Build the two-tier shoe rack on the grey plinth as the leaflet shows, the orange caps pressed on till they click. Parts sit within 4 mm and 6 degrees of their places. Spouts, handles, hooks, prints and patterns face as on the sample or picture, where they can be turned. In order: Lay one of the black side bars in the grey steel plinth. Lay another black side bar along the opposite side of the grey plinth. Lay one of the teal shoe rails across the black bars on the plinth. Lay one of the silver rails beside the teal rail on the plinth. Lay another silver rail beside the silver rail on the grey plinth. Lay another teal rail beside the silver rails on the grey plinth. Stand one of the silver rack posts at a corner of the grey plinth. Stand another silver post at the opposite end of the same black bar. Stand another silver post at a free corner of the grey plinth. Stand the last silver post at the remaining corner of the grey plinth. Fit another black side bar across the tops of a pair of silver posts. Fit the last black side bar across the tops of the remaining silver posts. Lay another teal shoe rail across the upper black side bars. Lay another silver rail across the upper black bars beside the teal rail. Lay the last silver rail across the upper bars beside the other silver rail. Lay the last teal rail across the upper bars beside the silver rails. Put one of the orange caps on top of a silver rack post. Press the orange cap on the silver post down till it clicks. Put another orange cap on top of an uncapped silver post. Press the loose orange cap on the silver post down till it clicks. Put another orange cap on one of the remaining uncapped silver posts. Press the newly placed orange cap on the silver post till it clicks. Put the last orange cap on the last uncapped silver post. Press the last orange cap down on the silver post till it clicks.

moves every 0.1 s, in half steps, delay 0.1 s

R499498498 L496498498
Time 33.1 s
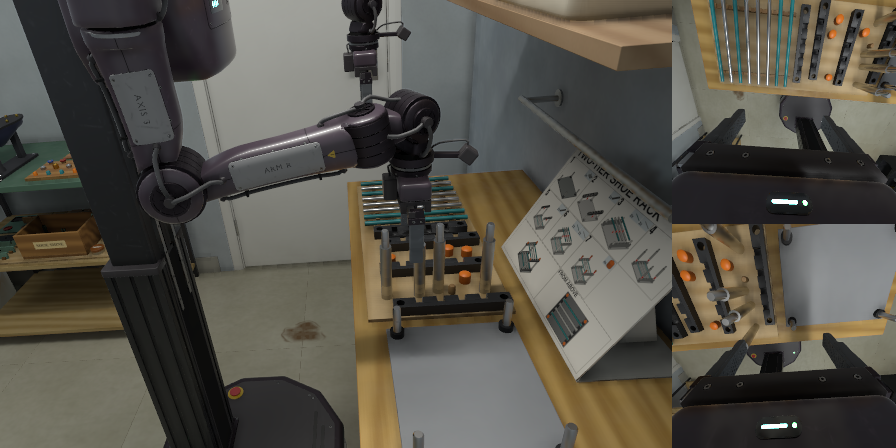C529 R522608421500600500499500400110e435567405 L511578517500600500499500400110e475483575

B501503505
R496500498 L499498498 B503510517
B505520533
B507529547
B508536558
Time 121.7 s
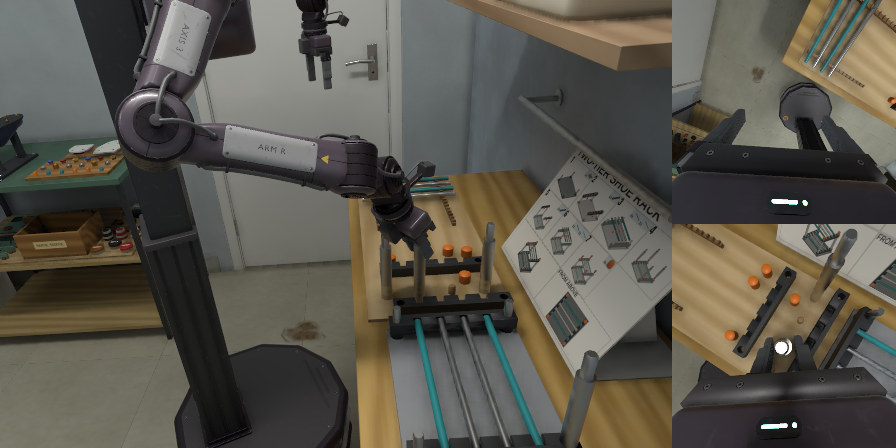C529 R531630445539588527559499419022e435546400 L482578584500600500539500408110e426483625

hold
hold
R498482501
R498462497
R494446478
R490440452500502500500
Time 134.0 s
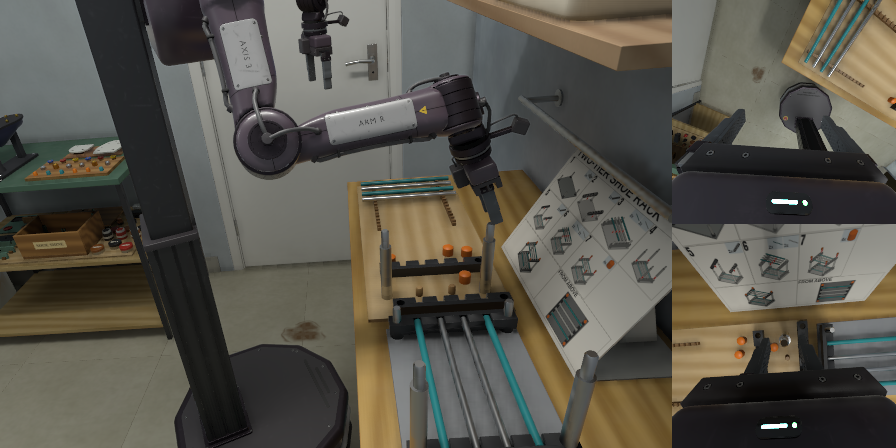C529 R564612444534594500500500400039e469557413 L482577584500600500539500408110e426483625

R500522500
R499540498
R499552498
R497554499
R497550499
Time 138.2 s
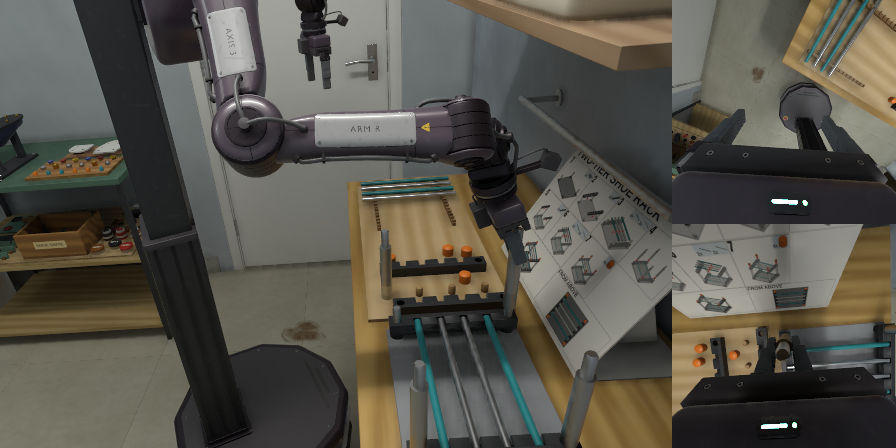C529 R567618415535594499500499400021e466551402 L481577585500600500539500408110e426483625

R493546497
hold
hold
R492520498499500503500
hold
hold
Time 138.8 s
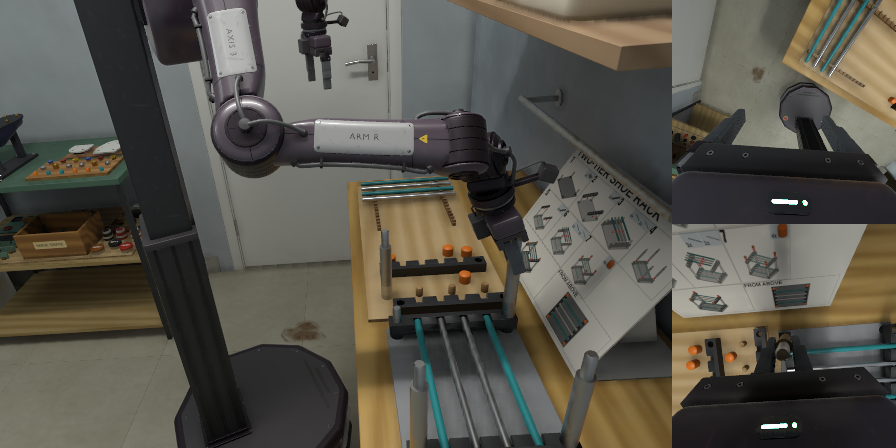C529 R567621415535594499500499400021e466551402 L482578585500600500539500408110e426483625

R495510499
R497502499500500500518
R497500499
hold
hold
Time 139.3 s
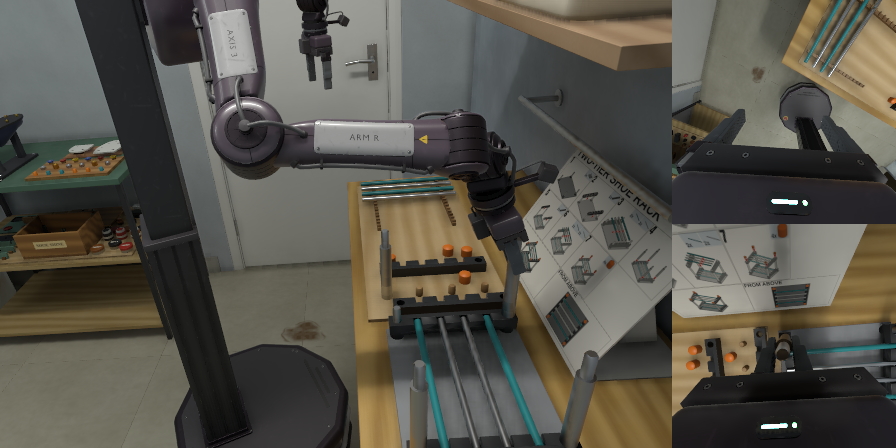C529 R567621415535594499500499400025e465551402 L482577584500600500539500408110e426483625

hold
hold
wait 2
Re509490488
Re518470468
Re526458457
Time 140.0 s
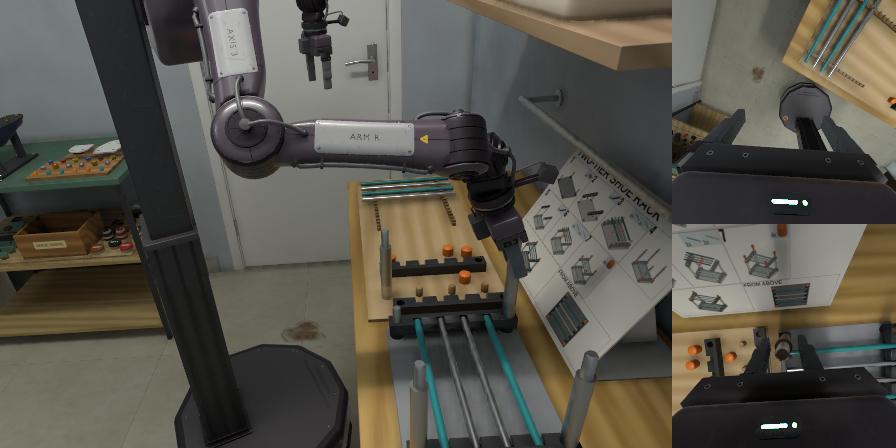C529 R567621415535594499500499400039e467548398 L482577584500600500539500408110e426483625

Re529452455
Re529450459
Re532448464
Re535448470
Re536448474
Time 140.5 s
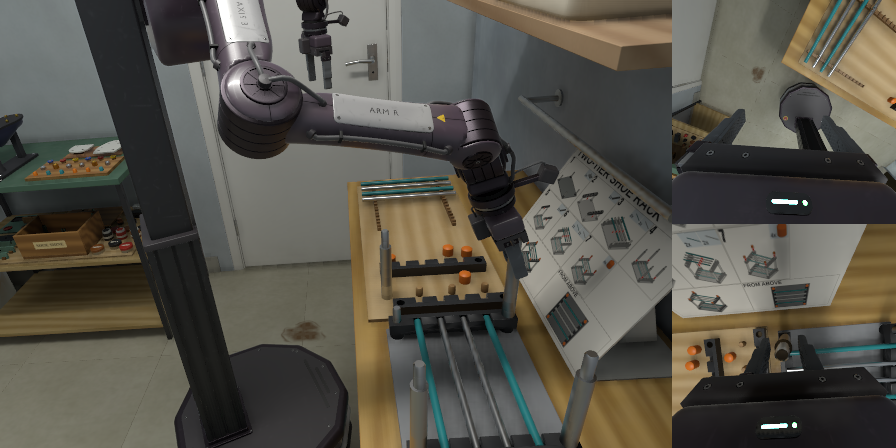C529 R567621415535593499500499400039e474534387 L482577584500600500539500408110e426483625

Re534452480
hold
hold
hold
R496480500
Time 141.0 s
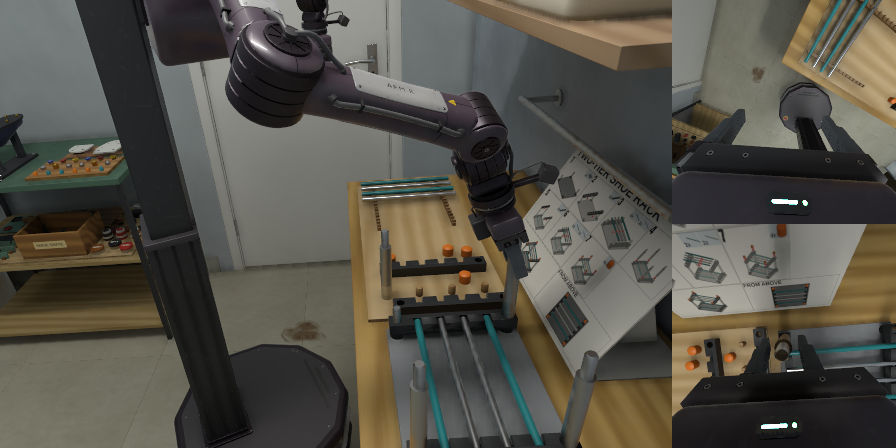C529 R567621415535593499500499400039e478527384 L482577584500600500539500408110e426483625

R488464500501498502500e505472488
R452472498503490505500e489452474
R415486502505482509500e462460471
R394488514505478513500e447478478
R394480526503478517500
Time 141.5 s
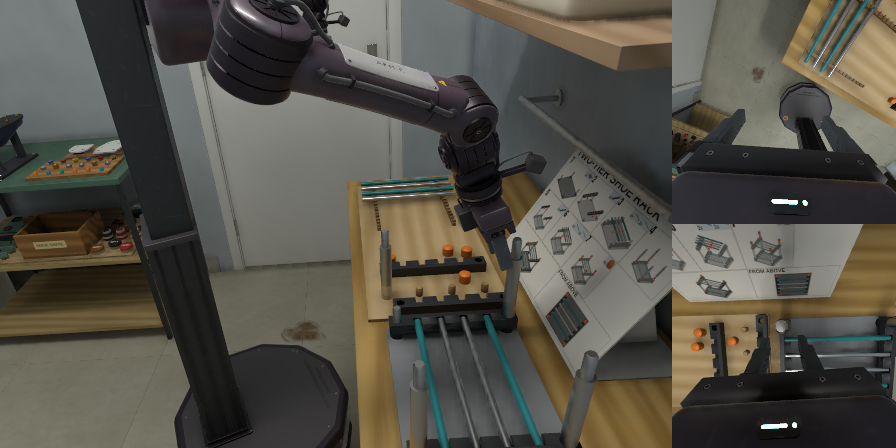C529 R557616415532595504507502400039e474519379 L482578584500600500539500408110e426483625

R403472544501478521500
R413466561495480524500
R428476563493486523500
R437490558491490524500
R437498554490492522500e571486514
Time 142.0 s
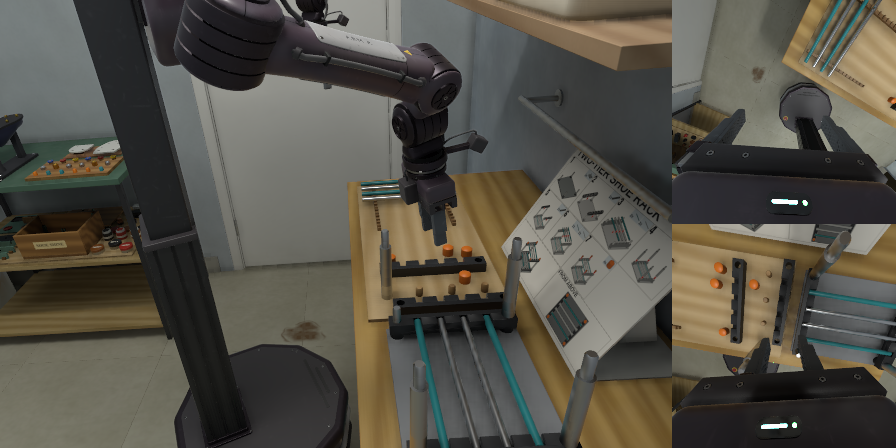C529 R531609430510599507526504403039e476513377 L482577584500600500539500408110e426483625

R429504554490494515500e543516518
R427508553492494510500e517540518
R441510542
R462508527500498500500
R481506511
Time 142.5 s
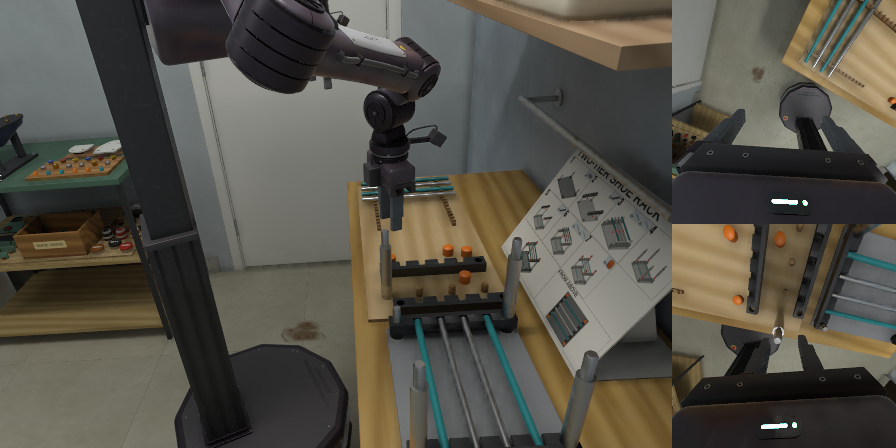C529 R514611443499600500530500405039e481519381 L482577584500600500539500408110e426483625

hold
hold
R500498500
hold
R497502499
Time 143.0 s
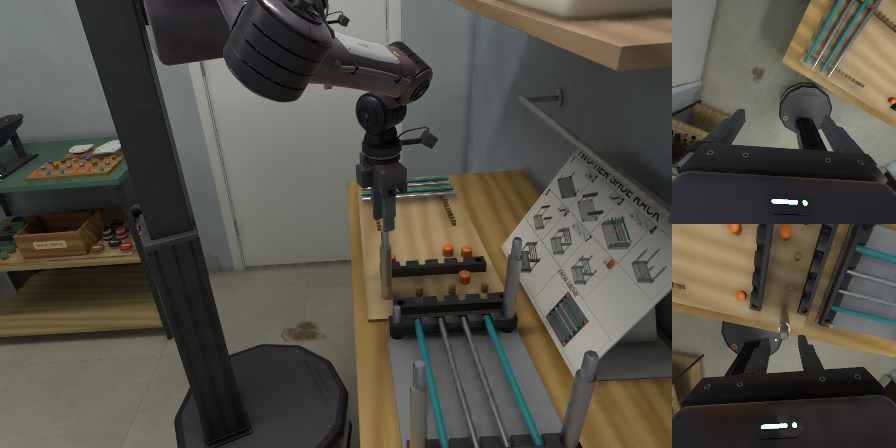C529 R513612444499600500531500405039e481519381 L482578584500600500539500408110e426483625

R502512499499500498500
R503526501
R500542500
R497554499
R497556499
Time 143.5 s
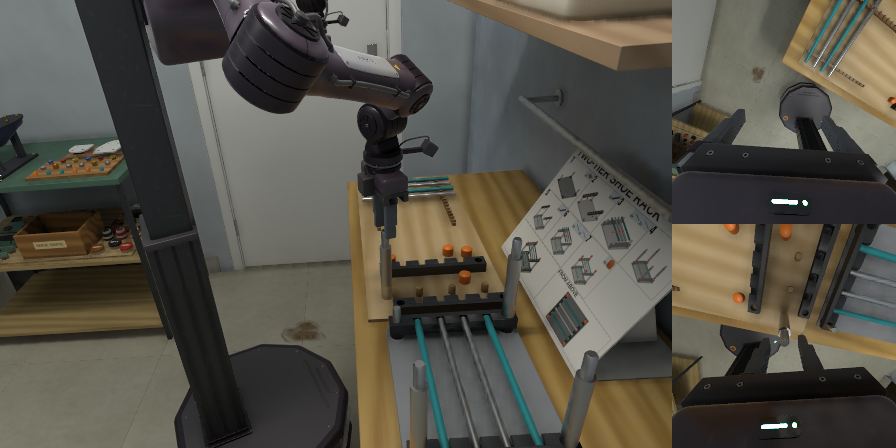C529 R514620444500600500531500405039e479526383 L482577584500600500539500408110e426483625

R497550499
R497538499
R498524501
hold
R499500498
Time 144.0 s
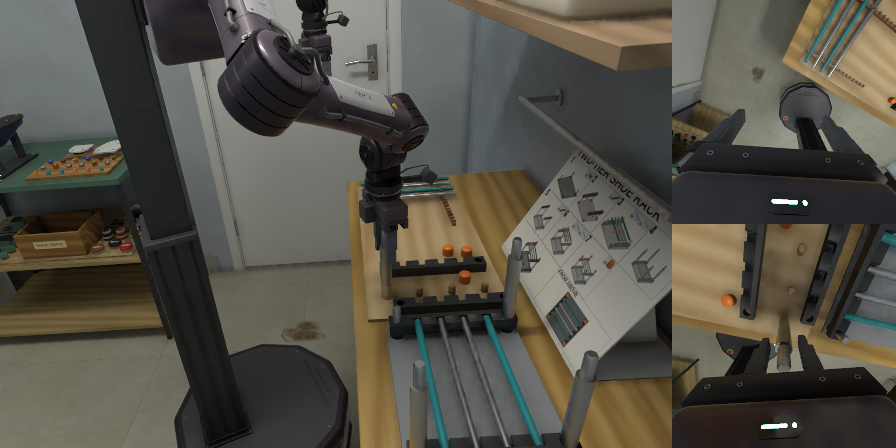C529 R514631444500600500531500405039e477531386 L482577584500600500539500408110e426483625

R499498498500500500476
hold
hold
hold
hold
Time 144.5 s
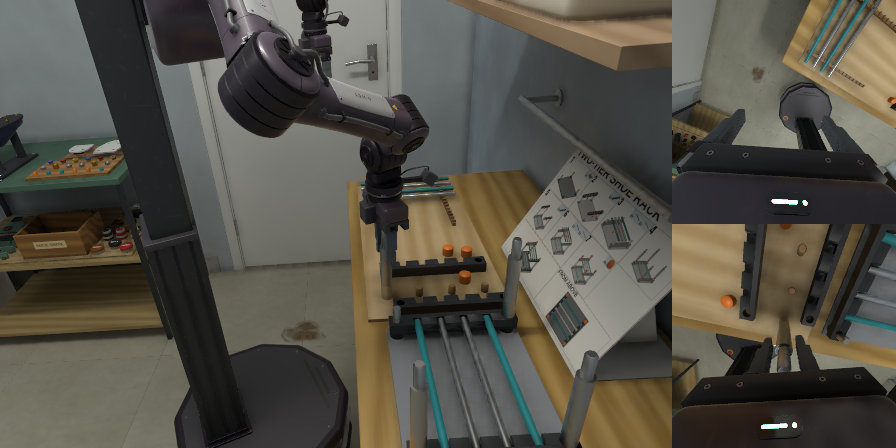C529 R514630444500600500531500405022e477530386 L482577584500600500539500408110e426483625

hold
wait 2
R497482499
R498460497
R499440482
R499432468
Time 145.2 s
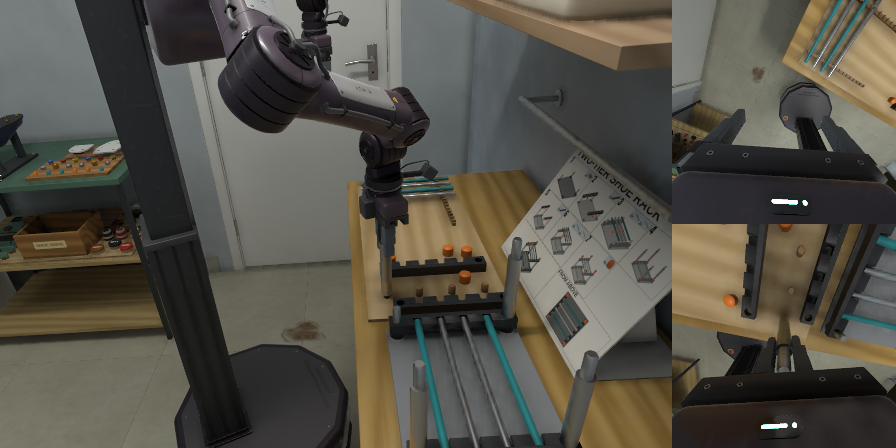C529 R514625444500600500531500405022e478525383 L482578584500600500539500408110e426483625

R499448463
R500472465
R500484465
R501486467e534422494
R500484469e562396510
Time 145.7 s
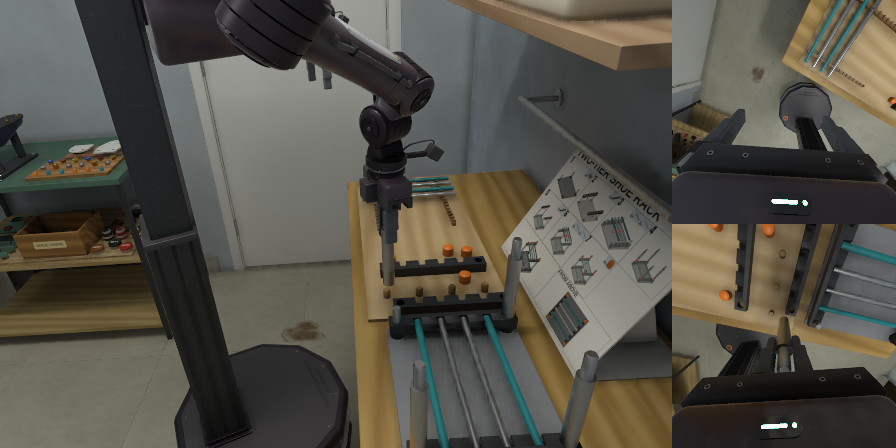C529 R514614434500600500531500405022e485503378 L482577584500600500539500408110e426483625

R500484469e585372533
R501482451e579364551
R500480426e543386544
R504488428
R500506453
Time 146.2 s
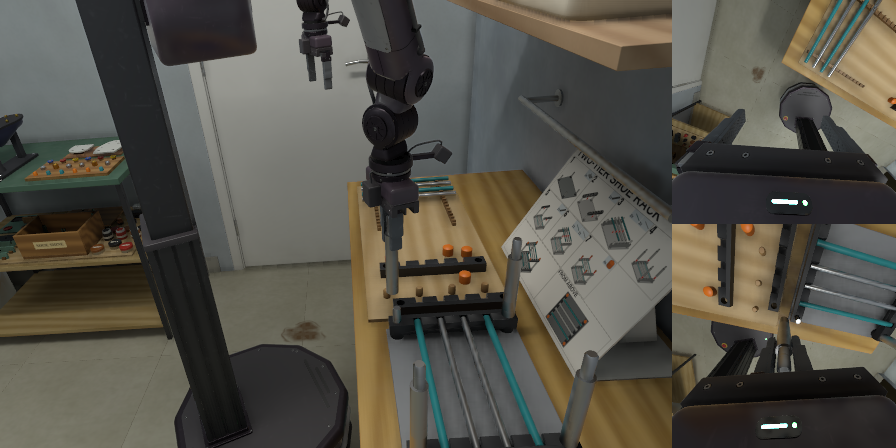C529 R516610420500600500531500405022e500473388 L482578585500600500539500408110e426483625

R497512476
hold
hold
hold
hold
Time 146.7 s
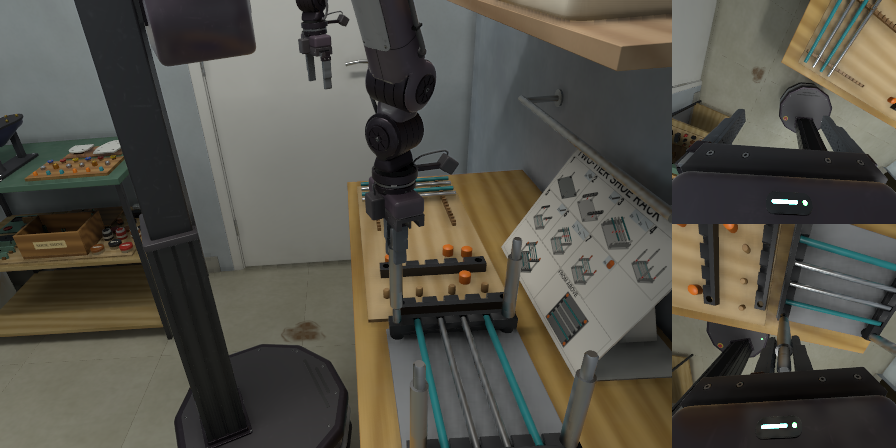C529 R516612415500600500531500405022e499474387 L482577584500600500539500408110e426483625

hold
hold
R496498500
hold
hold
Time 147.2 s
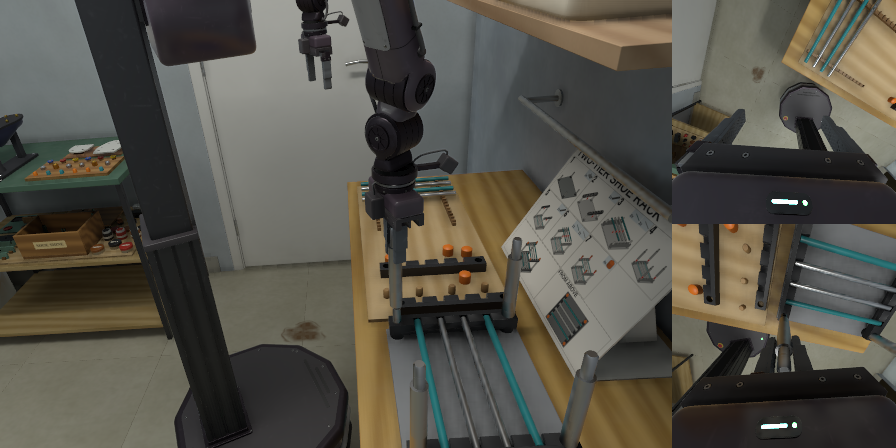C529 R516612416500600500531500405022e499474387 L482577584500600500539500408110e426483625

R498504501
R498512501501500497500
R496516500
R495518499
R497526499
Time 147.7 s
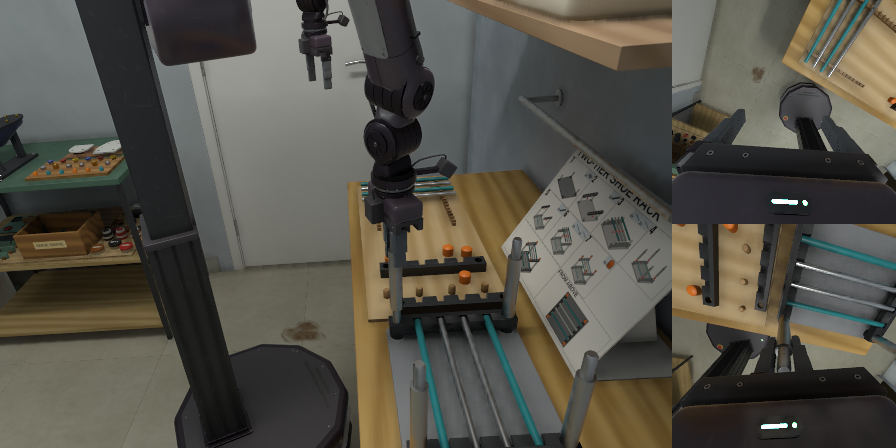C529 R516615416501600500531499405022e498478385 L482577584500600500539500408110e426483625

R497538499
R497542499
R495540496
R495530496
hold
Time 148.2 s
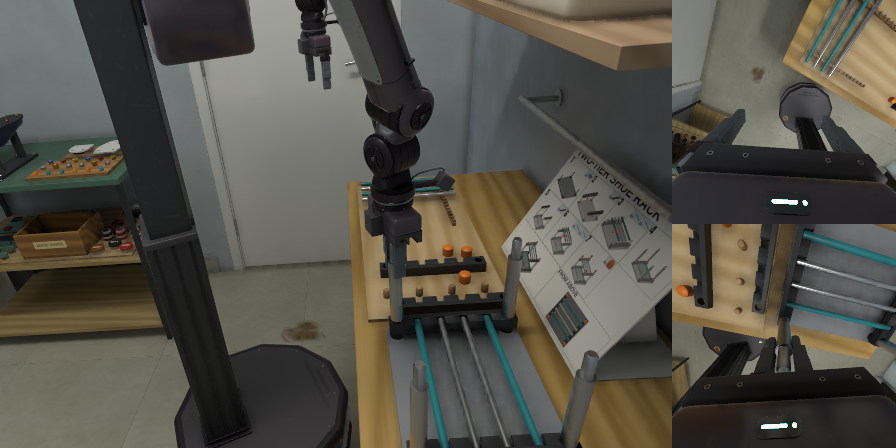C529 R516621416502600499531499405022e494488382 L482578585500600500539500408110e426483625

hold
hold
R496506498
R496500498503500501517
R497498499
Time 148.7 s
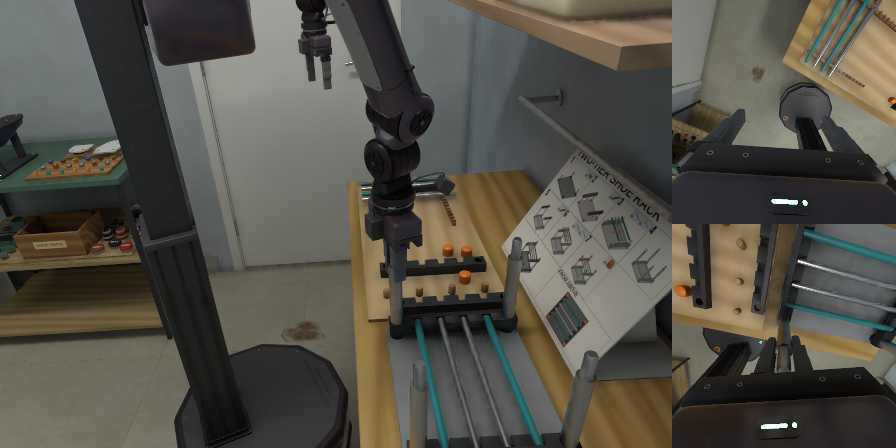C529 R516622416501600500531499405022e494488382 L482578585500600500539500408110e426484625

hold
hold
hold
hold
hold
hold
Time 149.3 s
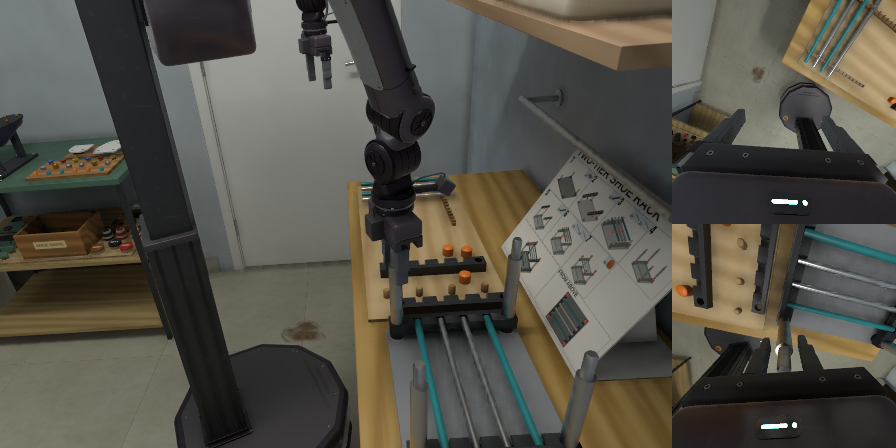C529 R516621416501600501531500405039e495487382 L482577584500600500539500408110e426483625

hold
hold
R499500498
hold
R498498501
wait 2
R497484499
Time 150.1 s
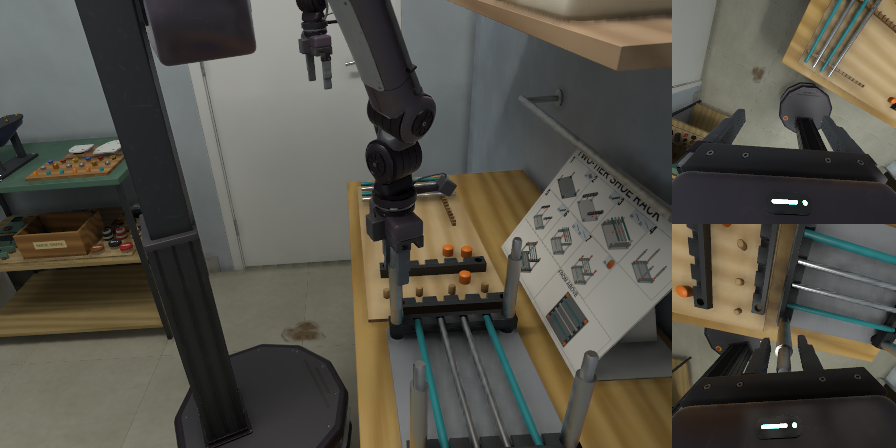C529 R516622416501600501531500405039e495487382 L482577584500600500539500408110e426483625

R497466499
R499442503e532424534
R507428508499500498506e524414537
R528452520502506492500e508456518
R550490533505514485500e495514491
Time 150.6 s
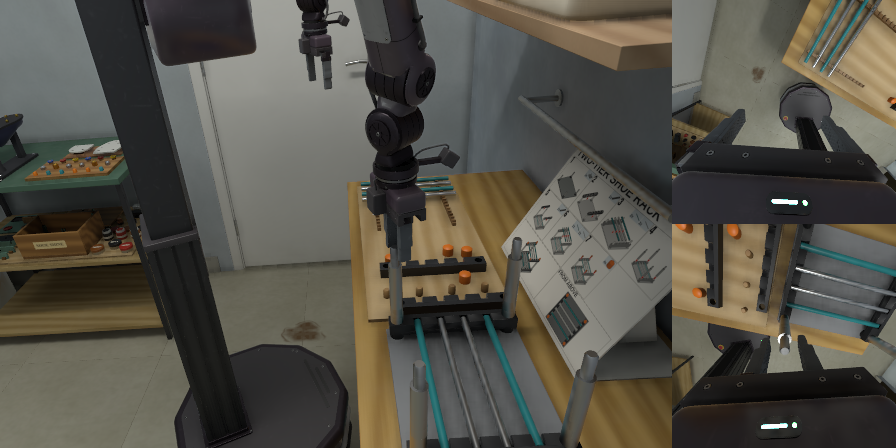C529 R518609417503600500530500405039e500472388 L482577584500600500539500408110e426483625

R554528533505520481500e485568471
R552554529506522478500e465608456
R548560523505520476500e435636450
R543560518503520477500e416648461
R542564524501518478500e417654486
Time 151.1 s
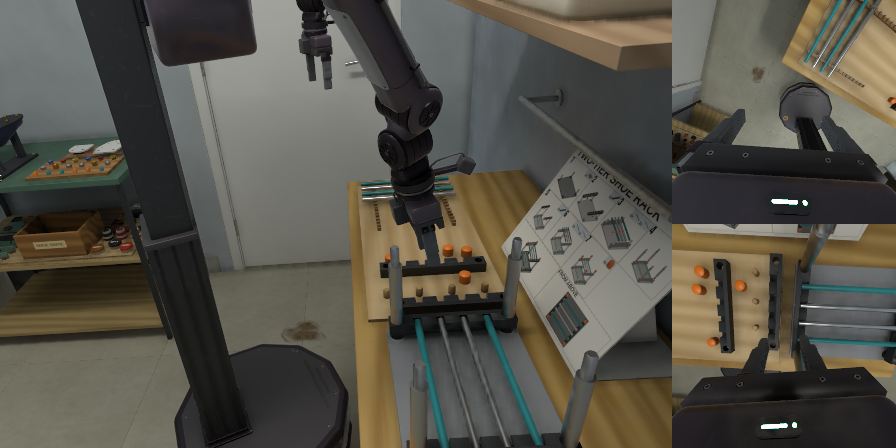C529 R534622426524597503510501401045e487500379 L482577584500600500539500408110e426483625

R539574523499518482500
R540576528501512486500
R533576525499506491500
R525560518500502496500
R514540512
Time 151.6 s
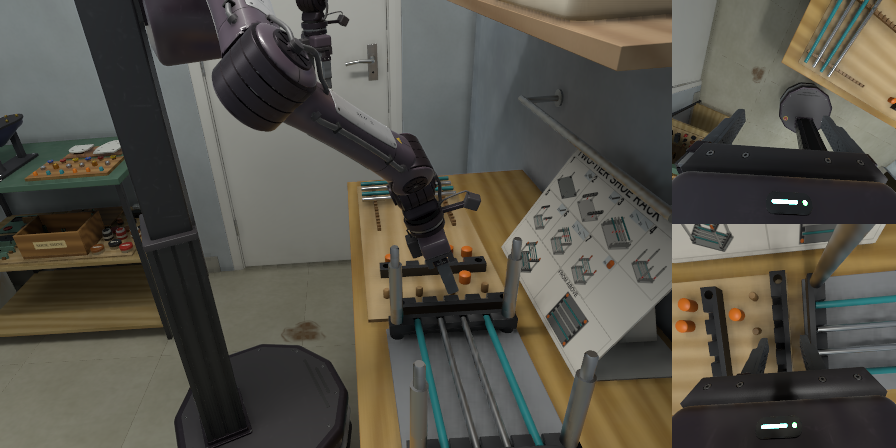C529 R544642432534594500500500400045e476531386 L482578584500600500539500408110e426483625

R505522504
hold
hold
hold
R499508498
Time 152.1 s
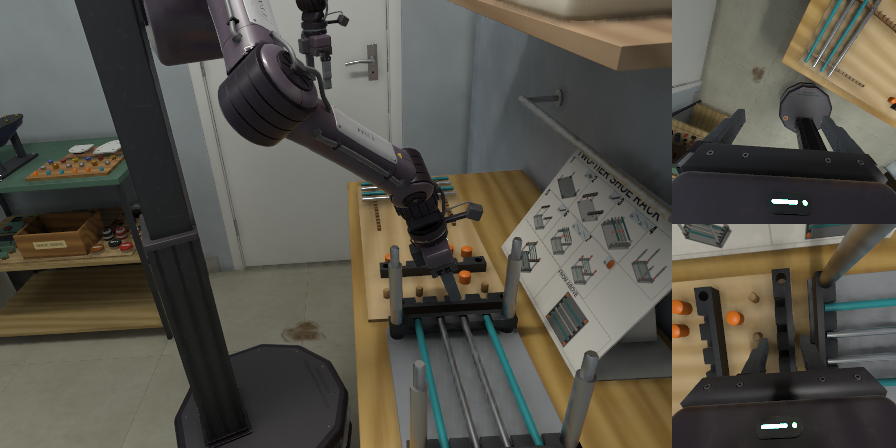C529 R545645432534594500500500400045e476534387 L482577584500600500539500408110e426483625

R498518497499502498500
R496526498
R496532498500500500500
R498528501
R498520501
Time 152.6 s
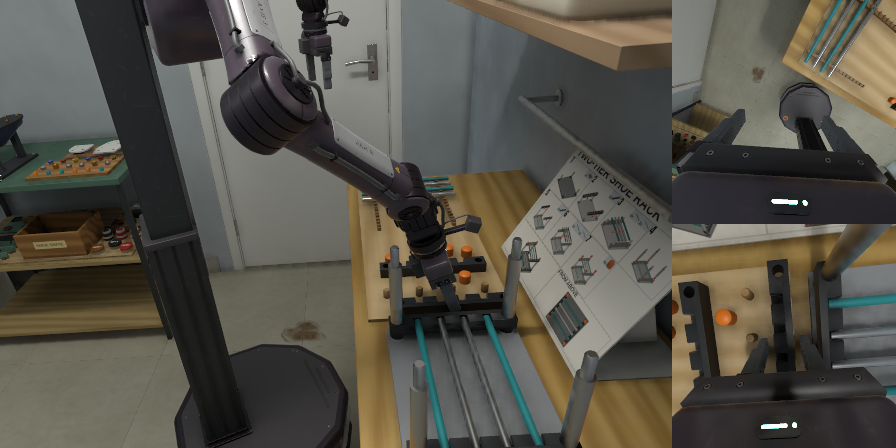C529 R545652431535594499499500400045e475538391 L482577584500600500539500408110e426483625

R497510499
R497502499
hold
R498498501500500500477
hold
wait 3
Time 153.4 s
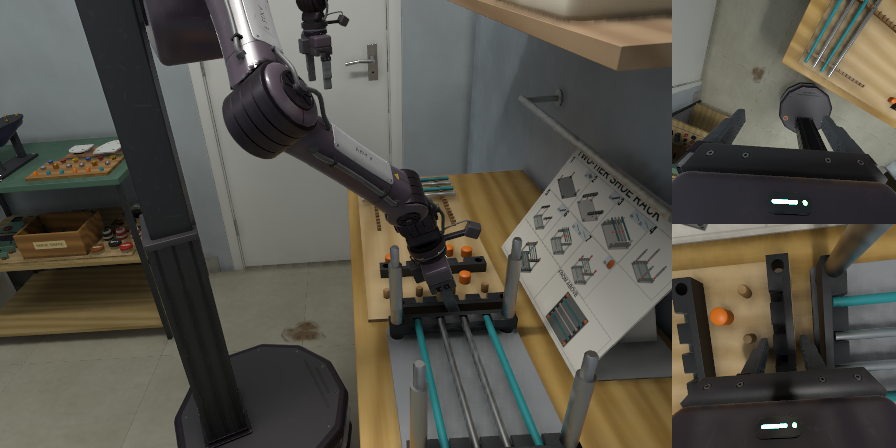C529 R545654432534594499499499400038e475539392 L482577584500600500539500408110e426483625

hold
hold
hold
R497482499500500500493
R497460499
R499434498
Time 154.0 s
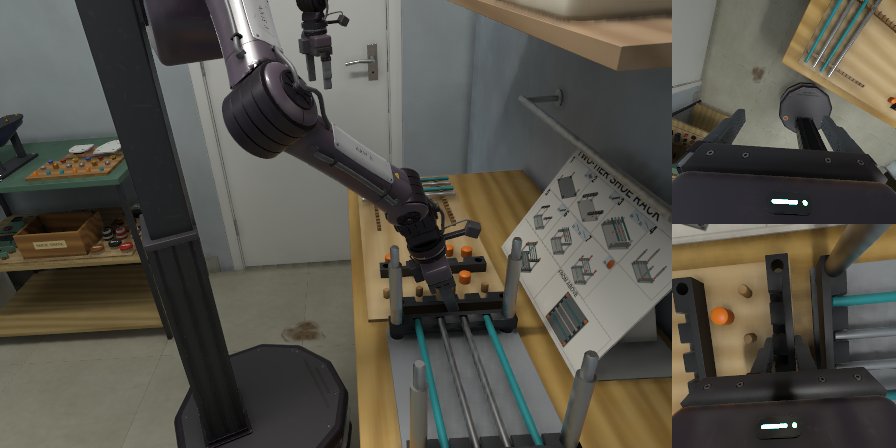C529 R545651432534594499499500400028e475537390 L482578584500600500539500408110e426483625

R498412497e514440464
R499398494e520424460
R498394492
R497392490
R498394489
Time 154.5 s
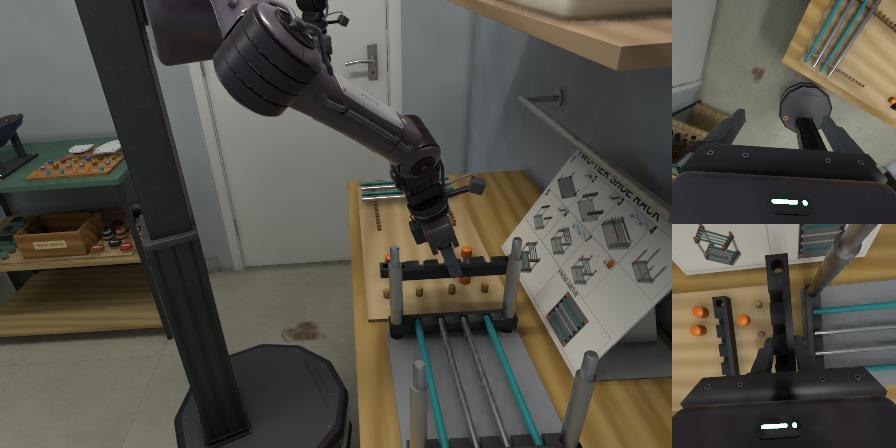C529 R544626430535594500499500400028e480514379 L482578584500600500539500408110e426483625

R499410491
R497426495e579364520
R496434493e568368536
R497430472e537370539
R492430444
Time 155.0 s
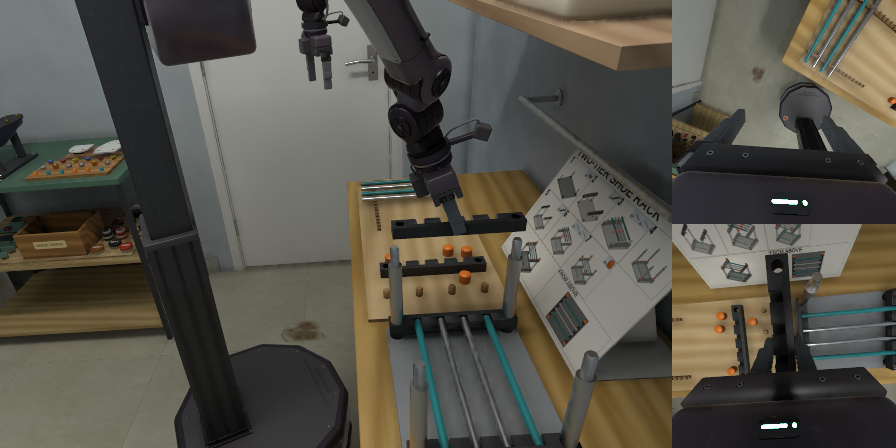C529 R545604428534594500500500400028e497476385 L482578584500600500539500408110e426484625

R492446416
R491472398
R492490393e492464514
R496498391e496480509
R497500393e497492502
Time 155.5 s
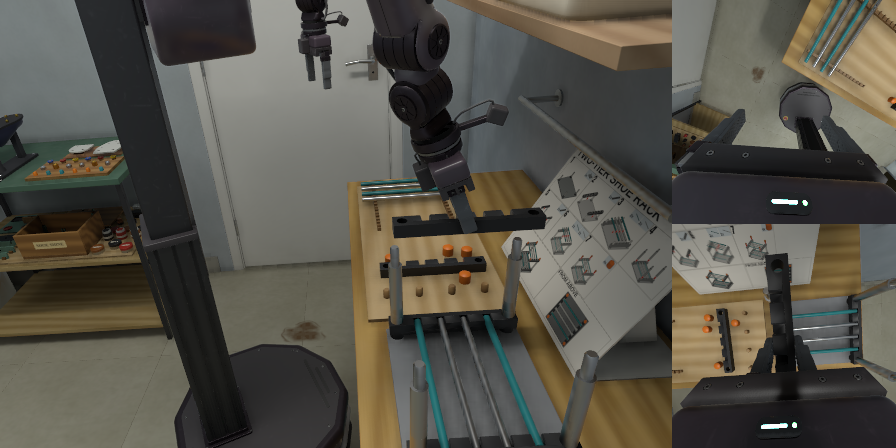C529 R543594403535594500500500400028e495458391 L482577584500600500539500408110e426483625

R495498394e496500498
R492496396e497506495
R490496397e498512492
R491496394e497518488
R492498396e498526485
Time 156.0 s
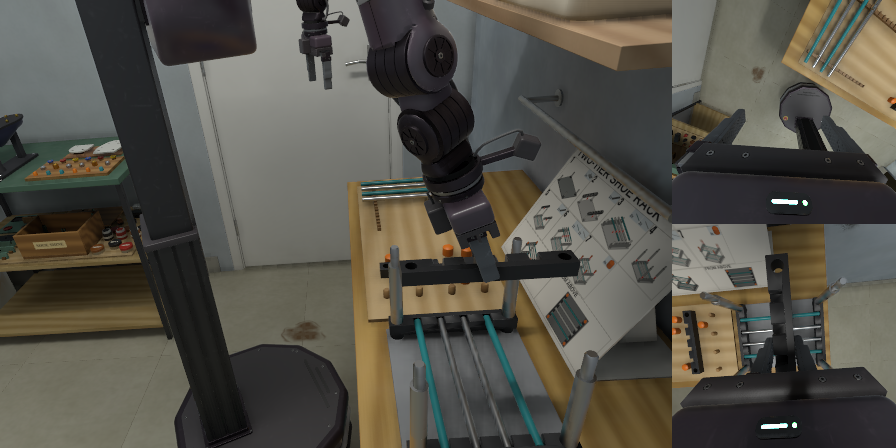C529 R542594373535594500500500400028e494460389 L482577584500600500539500408110e426483625

R493508402
R495520413
R496530442
R494534478
R495522499
